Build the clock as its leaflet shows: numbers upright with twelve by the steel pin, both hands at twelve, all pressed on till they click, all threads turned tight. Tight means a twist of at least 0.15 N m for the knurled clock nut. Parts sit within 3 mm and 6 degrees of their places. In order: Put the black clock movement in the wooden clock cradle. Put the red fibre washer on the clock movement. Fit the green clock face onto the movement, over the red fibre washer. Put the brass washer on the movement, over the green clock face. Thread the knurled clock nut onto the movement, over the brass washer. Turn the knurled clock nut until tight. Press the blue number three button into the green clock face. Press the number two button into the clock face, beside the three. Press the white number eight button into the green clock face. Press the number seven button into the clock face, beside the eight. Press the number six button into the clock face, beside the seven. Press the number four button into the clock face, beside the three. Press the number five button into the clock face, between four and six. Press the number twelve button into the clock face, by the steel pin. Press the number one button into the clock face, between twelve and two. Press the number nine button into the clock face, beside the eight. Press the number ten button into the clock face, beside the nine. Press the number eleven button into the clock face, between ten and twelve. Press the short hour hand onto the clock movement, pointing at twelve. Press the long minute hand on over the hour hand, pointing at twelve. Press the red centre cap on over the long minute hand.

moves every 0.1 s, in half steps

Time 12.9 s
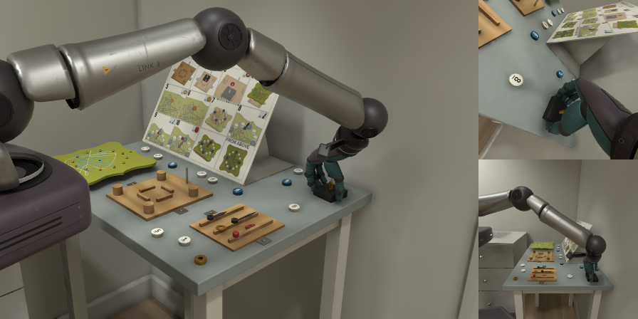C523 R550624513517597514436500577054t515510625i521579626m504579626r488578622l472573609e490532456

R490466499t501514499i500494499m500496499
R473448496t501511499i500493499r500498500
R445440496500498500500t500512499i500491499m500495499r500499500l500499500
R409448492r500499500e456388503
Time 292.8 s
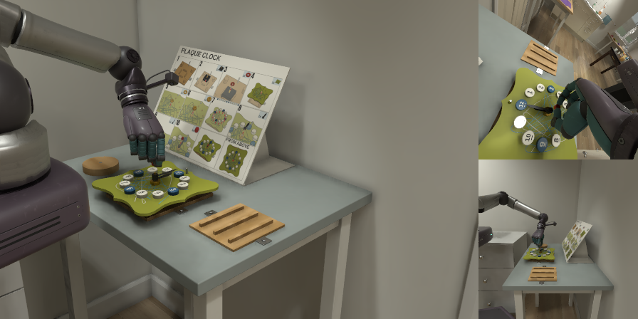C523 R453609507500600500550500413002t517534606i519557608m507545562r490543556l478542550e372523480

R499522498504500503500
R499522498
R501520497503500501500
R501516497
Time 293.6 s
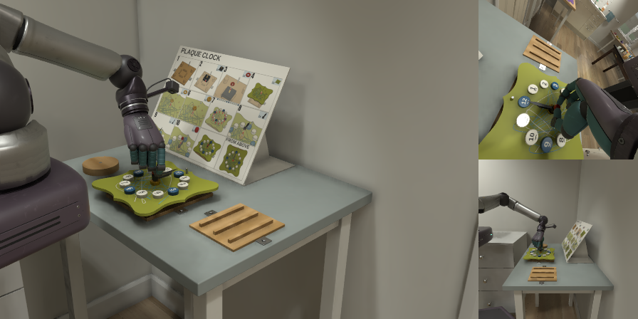C523 R453614508499600502549502413002t517534606i519557608m507545562r490543556l478542550e372525481

R499504498t501512494i502488493
R499510498t501515491i503485490
R501514497t502516491i501485490
R501516497t503517491i499484489
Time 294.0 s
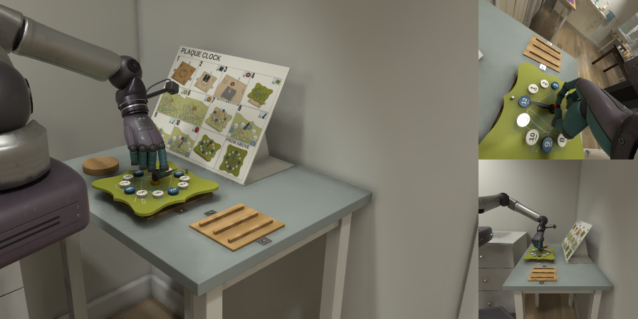C523 R453615508500600502550502413001t516535605i520557608m507545562r490543556l478542550e372526482

Ri502483489
R498514496
hold
hold
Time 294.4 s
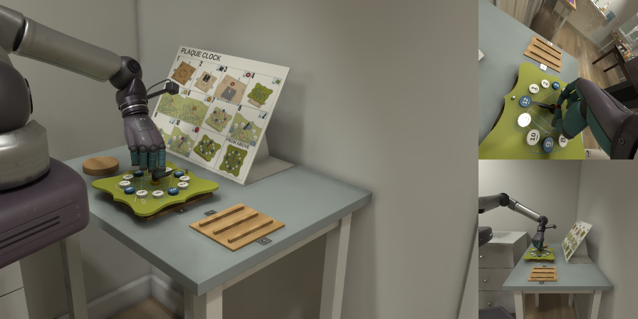C523 R453615508500600502550502413002t516535605i518557608m507545562r490543556l478542550e372526482

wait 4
R500506496
R501500497t503513494i503486493
R501498497t501504498i501495498
Rt500499500i500501500
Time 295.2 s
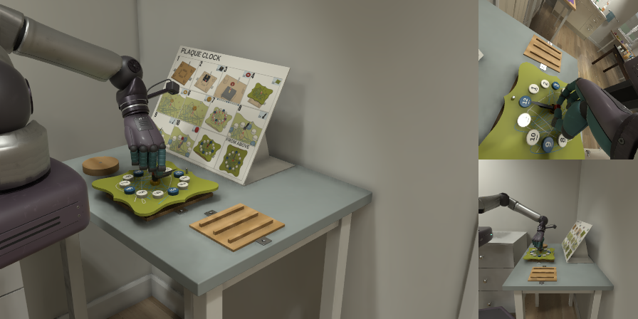C523 R453615508499600502550502413002t516534606i518557608m507545562r490543556l478542550e372526482

Rt500497500i500503500
Rt499494500i499505500
Rt500492501i499509499m500499505r500498503l501498502
Rt501496500i499506499m500499506l501498505
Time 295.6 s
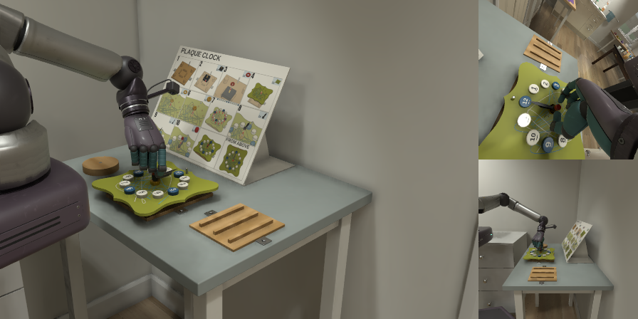C523 R453615508499600502549502413013t516527606i518565608m507544565r490542557l478540552e372526482

Rt502500501m500500506r500498507l500499504
Rt501502500m499500506r500500504l500499506
R501488497m499500505r500500503
R500474496500502500500t499494500i499506500m500499504r500500502l501500504
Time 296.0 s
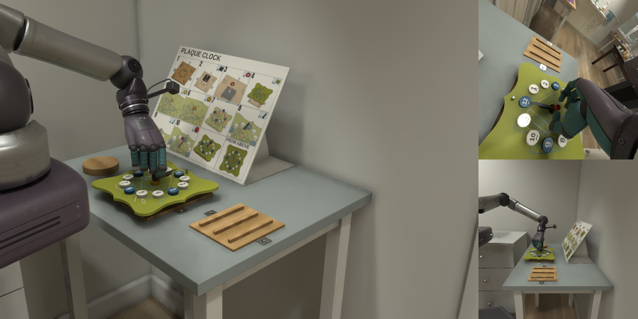C523 R453614508499600502549502413012t517528606i517566607m506544572r490541563l478539558e372525482

R498458488500508500500t498487503i498514503m500500502r500500502
R497446474500514500500t498489502r500500502
R496440455500526500500t499491502
R494440439498538501500r500499501e497468486
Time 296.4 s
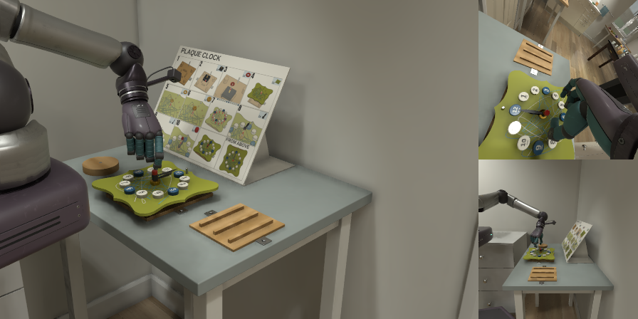C523 R452605503500600502541502409032t515515609i515580610m506544574r490541565l479539560e372520480

R493440429498544501500r500499501e498472488
R492444427498546501500e500472487
R494448430497544499500
R493454438497540499500
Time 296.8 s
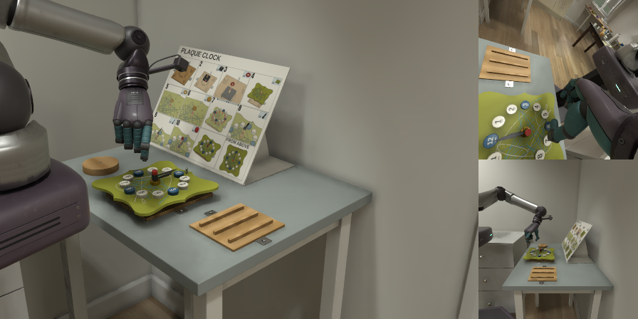C523 R451596492500600501516501401034t516513609i515580610m506544574r490540566l479539560e371515477

R495460446497532499500
R495468457498526501500
R496476468498518501500
R499484478500514500500
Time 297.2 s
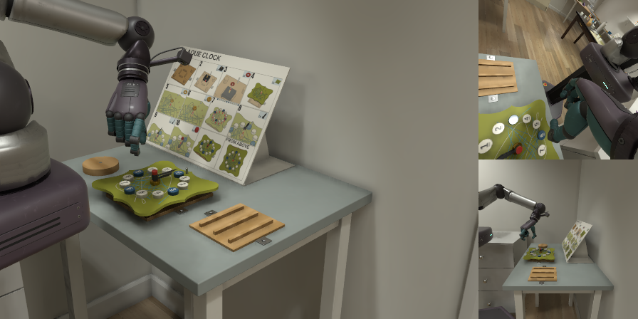C523 R450591485500600500502500400034t516513609i515580610m506544574r490540566l479539560e372512476

R500492487
hold
R500498496
hold
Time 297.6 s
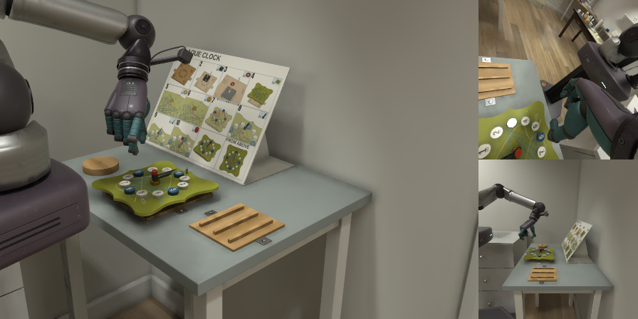C523 R450590484500600500499500400034t516513609i515580610m506544574r490540566l479539560e372511475

hold
hold
hold
hold
